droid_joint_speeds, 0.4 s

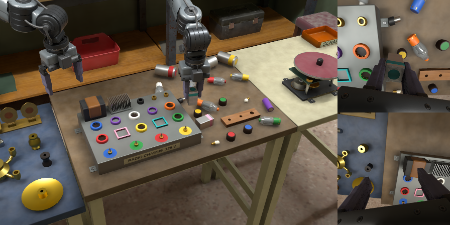R joints -34 30 -34 124 -13 -80 40, 135 -150 199, 0 0 -100, -29 96 0, 94. L joints -30 3 0 101 -8 -71 -4, 227 251 102, 0 0 -100, 23 97 0, 35. Torso joints 724. Base. Camera 1128 -274 880, -69 34 -64, 42 91 2

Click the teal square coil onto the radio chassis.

[0.00, 0.00, 0.00, 0.00, 0.00, 0.00, 0.00, 0.00, 0.37, 0.12, -0.91, -0.16, 0.75, -0.21, 0.48, 1.00, 0.000, 0.000, 0.000, 0.000]
